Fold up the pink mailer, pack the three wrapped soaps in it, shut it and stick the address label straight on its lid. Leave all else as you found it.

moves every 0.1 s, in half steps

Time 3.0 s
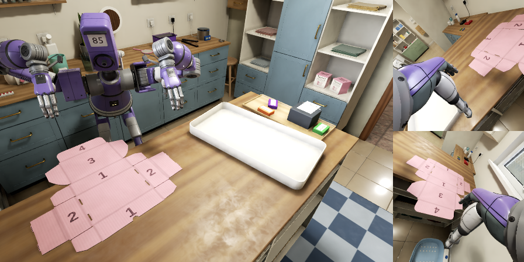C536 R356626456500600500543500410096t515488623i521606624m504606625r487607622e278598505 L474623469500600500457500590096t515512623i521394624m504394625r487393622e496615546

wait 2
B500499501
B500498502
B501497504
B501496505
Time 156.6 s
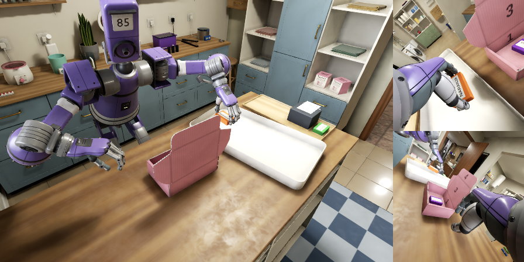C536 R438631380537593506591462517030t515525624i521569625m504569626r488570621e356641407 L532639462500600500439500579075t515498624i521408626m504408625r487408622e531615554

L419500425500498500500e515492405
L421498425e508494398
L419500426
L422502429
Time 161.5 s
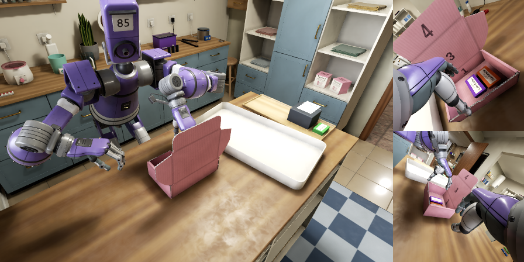C536 R438631380537593506591462517030t515525624i521569625m504569626r488570621e356642407 L493641424502600500444501583096t515510623i521397624m504396625r487396622e523613498

L581496575503510496500e546502605
L581498575502512498500
L581498574502510498500
L581498574503510496500
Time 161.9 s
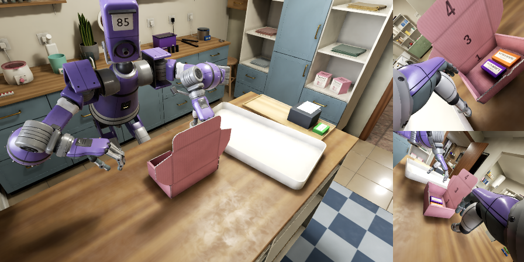C536 R438631380537593507591462517030t515525624i521569625m504569626r488570621e356641407 L511640440504600501451501587096t515510624i521397625m504396625r487396622e532614522

L579496573503510496500
L581496575502510498500
L581498575500510498500
L580498577501510496500e488494602
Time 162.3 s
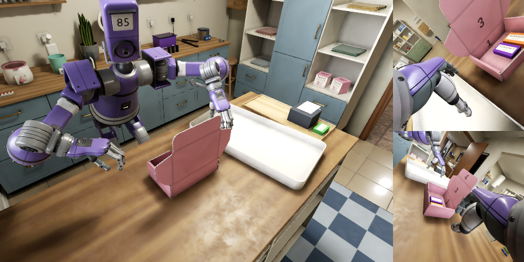C536 R438631380537593506591462517030t515525624i521569625m504569626r488570621e356641407 L528640457507600502458501591096t515510624i521397625m504396625r487396622e533615545

L579498575503510496500e483492594
L581496575502510498500e478494587
L579498575500510498500
L579500575501510496500
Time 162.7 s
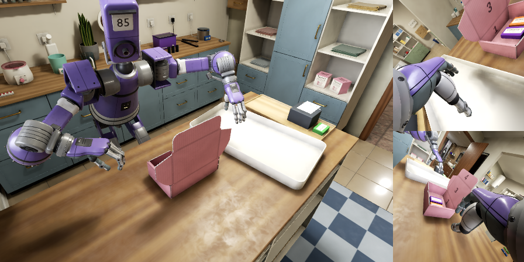C536 R438631380537593506591462517030t515525624i521569625m504569626r488570621e356641407 L546639473509600502465501594096t515510624i521397625m504396625r487396622e528614564

L580498577503510496500
L578498577502510498500
L580498577500512498500
L580498577501512496500
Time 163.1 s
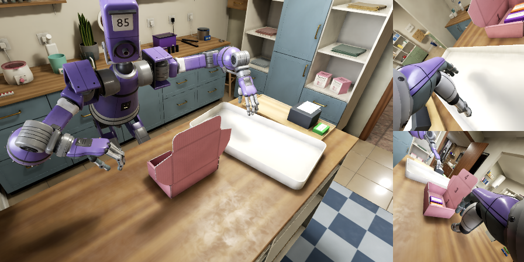C536 R438631380537593506591462517030t515525624i521569625m504569626r488570621e356641407 L563639490510599502473501596096t515510624i521397625m504396625r487396622e523613575

L579498575503510496500
L577500575503510496500
L579498575503510496500
L579498575503510496500
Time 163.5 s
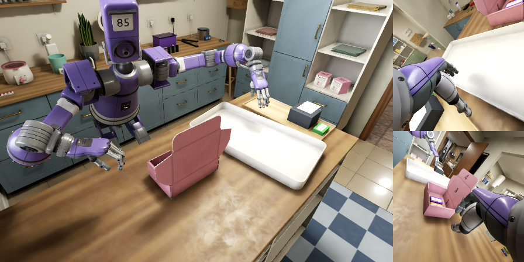C536 R438631380537593506591462517030t515525624i521569625m504569626r488570621e356641407 L580638506513599502481500598096t515510624i521397625m504396625r487396622e522613578

L579500575501510496500
L579498575501510496500
L581498575503510496500e525496456
L575498572503510495500e530490443
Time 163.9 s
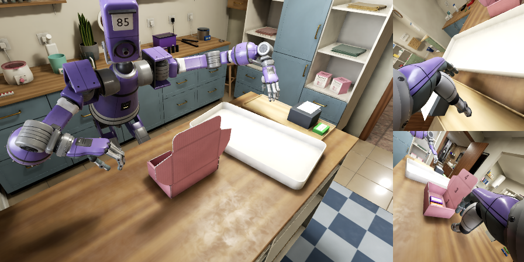C536 R438630380537593506591462517030t515525624i521569625m504569626r488570621e356641407 L598638522515599501489501599096t515510624i521397625m504396625r487396622e525613571

L544500544503506496500e520492459
Le507496483
L502498502
L500498500
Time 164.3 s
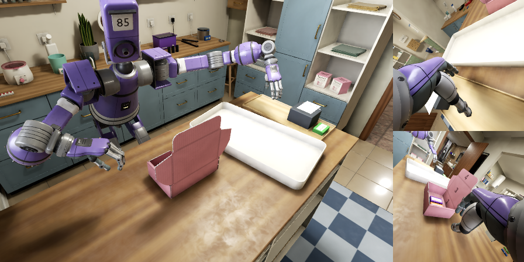C536 R437631380537593506591462517030t515525624i521569625m504569626r488570621e356641407 L601638526516599502490500600096t515510624i521397625m504396625r487396622e527612566

hold
hold
hold
B498502498
B497504496
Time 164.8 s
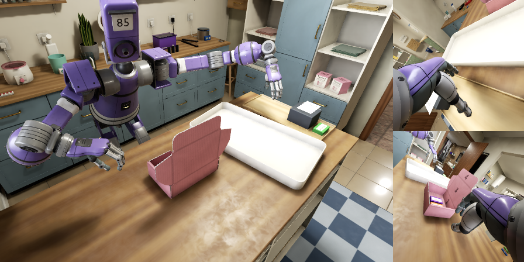C536 R437631380537593506591462517030t515525624i521569625m504569626r488570621e356641408 L601638526516599502491500600096t515510624i521397625m504396625r487396622e528612566

B496507495
B495509493
B494511491
B493513489
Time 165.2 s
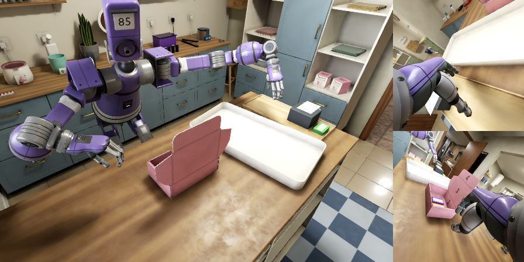C536 R436631384537593505591462514030t515525624i521569625m504569626r488570621e355641413 L603638526516599501493500600096t515510624i521397625m504396625r487396622e530612567

B492515488
B491517486
B489519485
B488521483
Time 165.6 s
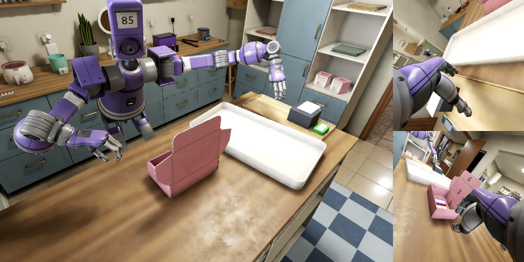C536 R433631390538593504592462511030t515525624i521569625m504569626r488570621e354641422 L607638525516599501497500600096t515510624i521397625m504396625r487396622e535612569

B488523482
B487525479
B486527478
B484529477
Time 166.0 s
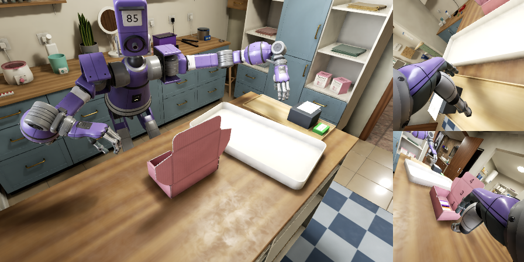C536 R430631400538593502592462505030t515525624i521569625m504569626r488570621e353641436 L611638524516599500504500600096t515510624i521397625m504396625r487396622e542612572

B484530476
B483531475
B483532473
B482534472
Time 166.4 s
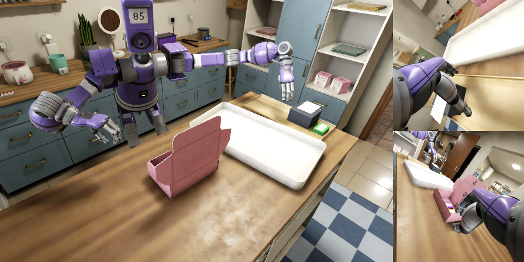C536 R426631413538593498593462497030t515525624i521569625m504569626r488570621e353641455 L617638522516599498511500599096t515510624i521397625m504396625r487396622e552612576

B481535472
B481536472
B480538470
B480538469
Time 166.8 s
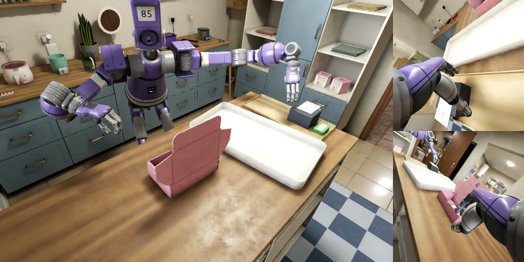C536 R424631428538593495592462489030t515525624i521569625m504569626r488570621e354641476 L624638519516599497520500598096t515510624i521397625m504396625r487396622e564612579

B480539468
B479540468
B478541467
B478541467
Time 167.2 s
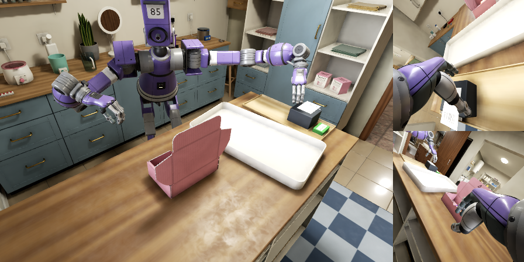C536 R423631444537593491590462480030t515525624i521569625m504569626r488570621e358641498 L631638515515599496530500595096t515510624i521397625m504396625r487396622e576612580

B479541467
B479541467
B479540467
B478540467
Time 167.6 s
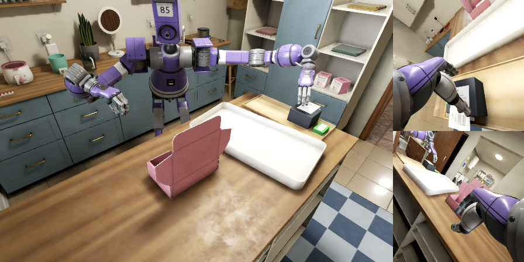C536 R423631461536593488588462471030t515525624i521569625m504569626r488570621e364641521 L637638511515599494539500592096t515510624i521397625m504396625r487396622e590612581

B478541467
B478541467
B479541468
B479540468
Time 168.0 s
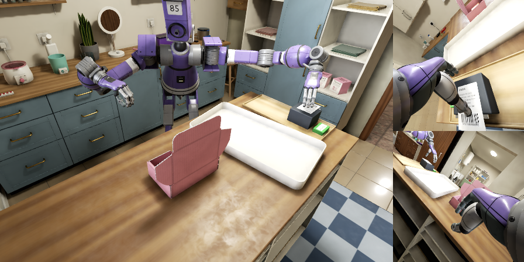C536 R426631477534593484585462463030t515525624i521569625m504569626r488570621e373641543 L643638506514599493548500588096t515510624i521397625m504396625r487396622e603612580

B479539468
B480538469
B480538470
B481537471
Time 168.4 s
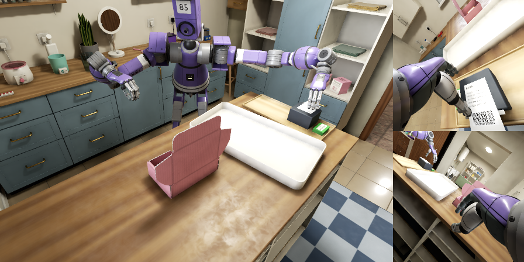C536 R429631492533593481581462455030t515525624i521569625m504569626r488570621e383641563 L649638500513599491556500583096t515510624i521397625m504396625r487396622e616612578

B482534472
B482534472
B483532474
B483531475
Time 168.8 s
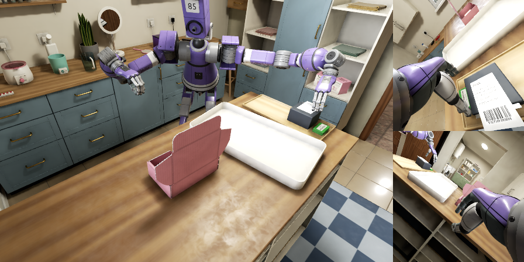C536 R433631505531593478577462448030t515525624i521569625m504569626r488570621e393641580 L653638495513599490563500578096t515510624i521397625m504396625r487396622e626612576

B484529477
B485528477
B486526479
B487524480
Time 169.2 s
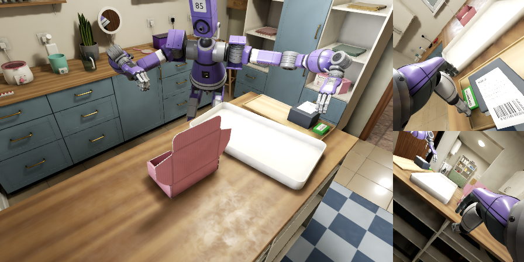C536 R437631516530593476573462443030t515525624i521569625m504569626r488570621e403641593 L656638491512599489568500574096t515510624i521397625m504396625r487396622e635612573

B488522482
B489520483
B490519485
B491516487
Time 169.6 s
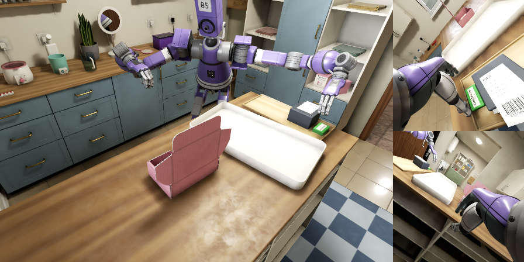C536 R441631523528593475570462440030t515525624i521569625m504569626r488570621e410641603 L658638488511599489571500570096t515510624i521397625m504396625r487396622e641612570

B492515488
B493512490
B494510492
B495508494
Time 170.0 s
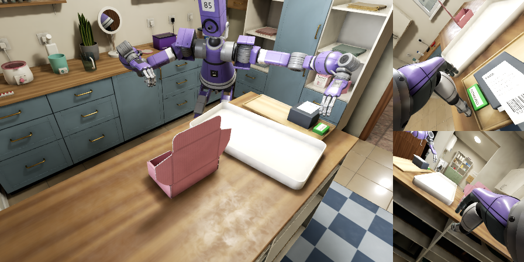C536 R443631527528593474569462438030t515525624i521569625m504569626r488570621e415641608 L659638486511599489573500568096t515510624i521397625m504396625r487396622e645612569

B497506495
B498504497
hold
hold
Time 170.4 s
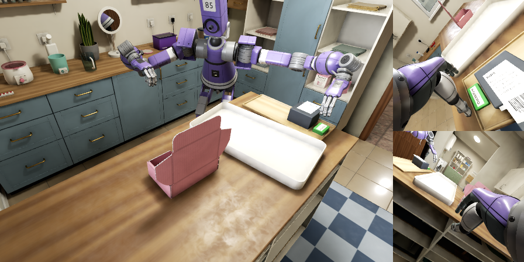C536 R444631528527593474568462437030t515525624i521569625m504569626r488570621e417641610 L659638485511599488574500568096t515510624i521397625m504396625r487396622e647612568

L500500500
hold
hold
hold
L502536502
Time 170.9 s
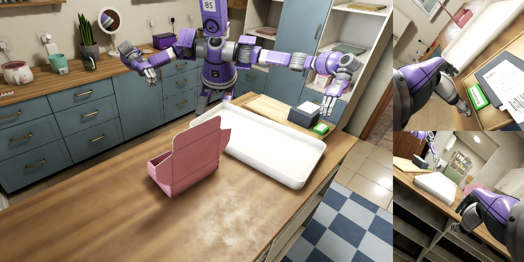C536 R444631528527593474568462437030t515525624i521569625m504569626r488570621e417641610 L659638485511599488574500568096t515510624i521397625m504396625r487396622e647612568

L504572503
L505596503
L502600500t500495501i500505501m500503500r500502500
L500580500t500492501i500507501m500505500r500505500
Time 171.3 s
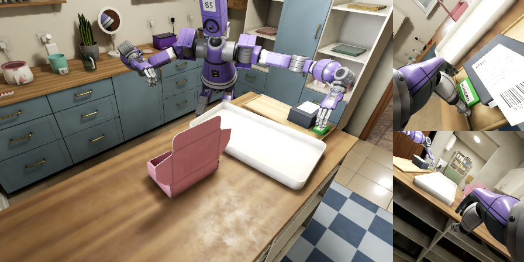C536 R444631528527593474568462437030t515525624i521569625m504569626r488570621e417641610 L660656486511599489574500568096t515509624i521398625m504397625r487396622e649616573

L500556500i500507500m500506500
L500536500t500495500i500505500m500506500r500505500
L500522500t500496500i500504500m500505500r500505500
Lt500496500i500505500m500505500r500505500
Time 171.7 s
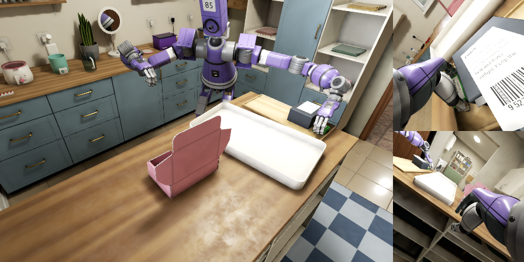C536 R444631528527593474568462437030t515525624i521569625m504569626r488570621e417641610 L660665486511599488574500568081t515501625i521406625m504404625r487403622e649618573

L500502500t500496500i500505500m500505500r500505500
Lt500501500i500499500m500505500r500505500
Li500499500m500505500r500505500
Lt500494500i500504500m500501500r500506500
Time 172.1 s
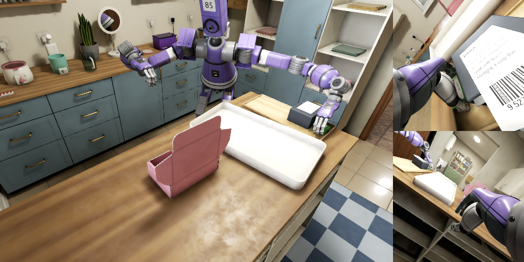C536 R444631528527593474568462437030t515525624i521569625m504569626r488570621e417641610 L660666486511599488574500568079t515502624i521407625m504409625r487409622e649618573

Lt500486501i500508500r500504500
Lt500481501i500510501m500502500r500501500
Li500508501
Li500509500m500504500r500502500
Lt500484500
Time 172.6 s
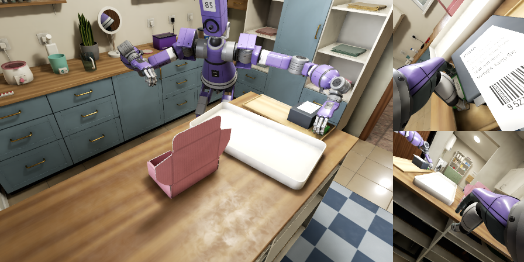C536 R444631528527593474568462437030t515525624i521569625m504569626r488570621e417641610 L660666486511599488574500568075t515499625i521409626m504408625r487409622e649618573

L500496500
L500476500
L500450500
L500420500
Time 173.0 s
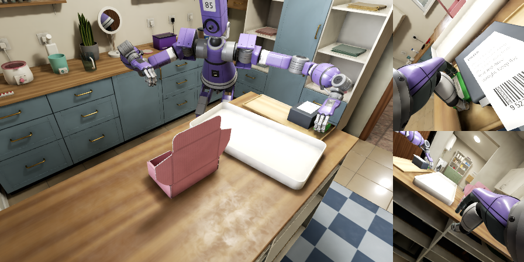C536 R444631528527593474568462437030t515525624i521569625m504569626r488570621e417641610 L660660486511599488574500567075t515499624i521409625m504408625r487409622e649617573

L498402500
L500392500
L500400500
L500436502
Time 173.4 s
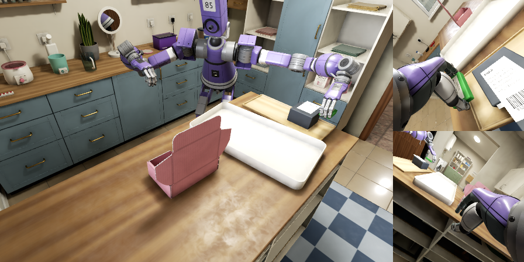C536 R444631528527593474568462437030t515525624i521569625m504569626r488570621e417641610 L660639486511599488574500568075t515499624i521409625m504408625r487409622e647613568

hold
hold
hold
hold
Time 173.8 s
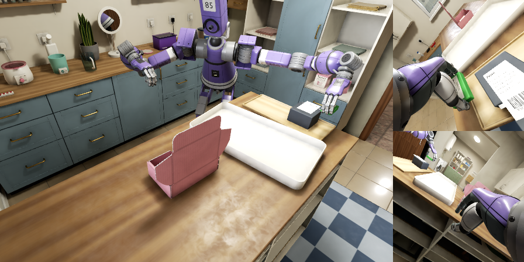C536 R444631528527593474568462437030t515525624i521569625m504569626r488570621e417641610 L660636486511599488574500568075t515499624i521409625m504408625r487409622e646612567

hold
hold
B501498502
Lt499484500m501504500r501503500 B503496503
L498498500 B504493505
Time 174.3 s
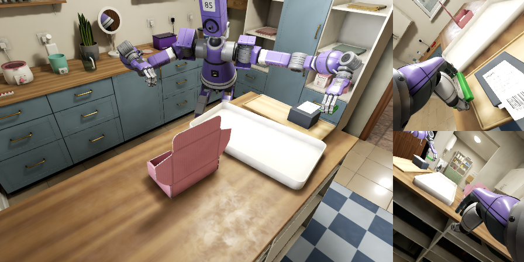C536 R443631527528593474569462438030t515525624i521569625m504569626r488570621e416641609 L660636486511599488573500568075t515499624i521409625m504408625r488409622e646612568

B505491507
B506489509
B507487510
B508486512
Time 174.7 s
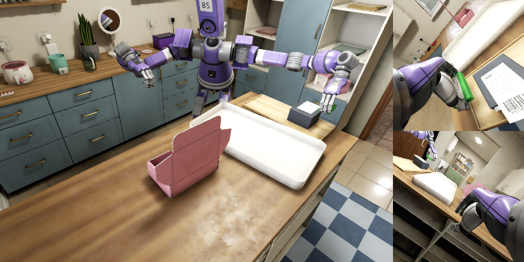C536 R441631523528593475570462440030t515525624i521569625m504569626r488570621e412641605 L658636488511599489571500570075t515499624i522409625m504408625r488409622e642612569

B510484513
B511481515
B512479516
B513478518
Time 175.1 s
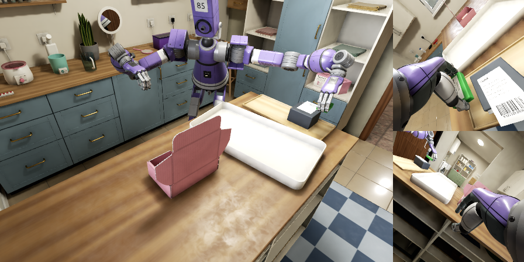C536 R437631516529593476573462443030t515525624i521569625m504569626r488570621e405641597 L656636491512599489568500573075t515499624i522409625m504408625r488409622e637612571

B514476520
B515474522
B516473522
B517471523
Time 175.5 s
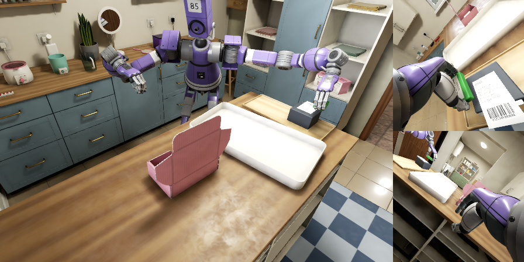C536 R433630506531593478577462448030t515525624i521569625m504569626r488570621e396641585 L653636496512599490563500578075t515499624i522409625m504408625r488409622e629612574

B518469525
B519468526
L500500500 B520467527
B521466528
